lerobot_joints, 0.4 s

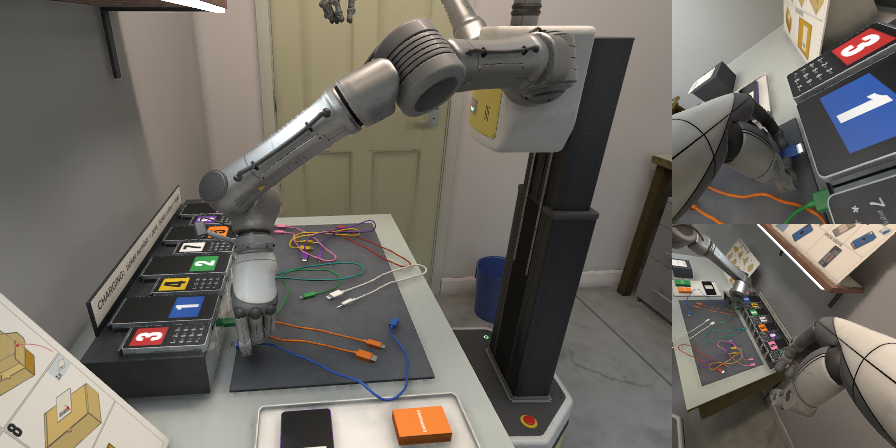R joints -25 136 63 114 142 -55 12, 478 -167 519, -12 12 -99, 72 69 0, 23, tips 15 31 134, 25 70 135, 6 71 135, -11 71 131. L joints 82 60 -120 58 -95 68 -56, 649 570 25, 4 4 -100, 21 -98 -2, 2, tips 18 -37 122, 21 -63 123, 7 -48 67, -11 -46 60. Torso joints 768. Base. Camera 516 1117 487, -1 -91 -41, -100 1 0
{"right_j1.pos": -25.4, "right_j2.pos": 136.1, "right_j3.pos": 63.1, "right_j4.pos": 113.8, "right_j5.pos": 142.2, "right_j6.pos": -55.1, "right_j7.pos": 12.2, "right_grip.pos": 22, "right_thumb_x.pos": 15.4, "right_thumb_y.pos": 31.2, "right_thumb_z.pos": 134.1, "right_index_x.pos": 24.5, "right_index_y.pos": 70.2, "right_index_z.pos": 135.2, "right_middle_x.pos": 6.4, "right_middle_y.pos": 70.8, "right_middle_z.pos": 135.3, "right_ring_x.pos": -11.2, "right_ring_y.pos": 71.5, "right_ring_z.pos": 131.4, "left_j1.pos": 81.7, "left_j2.pos": 59.6, "left_j3.pos": -120.1, "left_j4.pos": 57.5, "left_j5.pos": -95.5, "left_j6.pos": 68.2, "left_j7.pos": -55.6, "left_grip.pos": 2, "left_thumb_x.pos": 17.6, "left_thumb_y.pos": -37.5, "left_thumb_z.pos": 121.7, "left_index_x.pos": 20.7, "left_index_y.pos": -63.2, "left_index_z.pos": 123.1, "left_middle_x.pos": 6.9, "left_middle_y.pos": -48.3, "left_middle_z.pos": 67.4, "left_ring_x.pos": -11.1, "left_ring_y.pos": -46.5, "left_ring_z.pos": 60.0, "t1.pos": 768.1, "forward.pos": 0.0, "left.pos": 0.0, "turn_left.pos": 0.0}

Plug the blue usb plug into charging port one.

{"right_j1.pos": -25.4, "right_j2.pos": 136.2, "right_j3.pos": 63.1, "right_j4.pos": 113.8, "right_j5.pos": 142.2, "right_j6.pos": -55.1, "right_j7.pos": 12.2, "right_grip.pos": 23, "right_thumb_x.pos": 15.0, "right_thumb_y.pos": 30.9, "right_thumb_z.pos": 134.1, "right_index_x.pos": 24.6, "right_index_y.pos": 70.1, "right_index_z.pos": 135.3, "right_middle_x.pos": 6.4, "right_middle_y.pos": 70.4, "right_middle_z.pos": 135.3, "right_ring_x.pos": -11.2, "right_ring_y.pos": 71.5, "right_ring_z.pos": 131.4, "left_j1.pos": 81.7, "left_j2.pos": 59.4, "left_j3.pos": -120.1, "left_j4.pos": 57.5, "left_j5.pos": -95.5, "left_j6.pos": 68.1, "left_j7.pos": -55.3, "left_grip.pos": 0, "left_thumb_x.pos": 19.5, "left_thumb_y.pos": -60.4, "left_thumb_z.pos": 111.7, "left_index_x.pos": 22.7, "left_index_y.pos": -41.7, "left_index_z.pos": 110.7, "left_middle_x.pos": 6.9, "left_middle_y.pos": -48.2, "left_middle_z.pos": 67.9, "left_ring_x.pos": -11.0, "left_ring_y.pos": -45.7, "left_ring_z.pos": 60.6, "t1.pos": 768.1, "forward.pos": 0.0, "left.pos": -0.1, "turn_left.pos": 0.0}
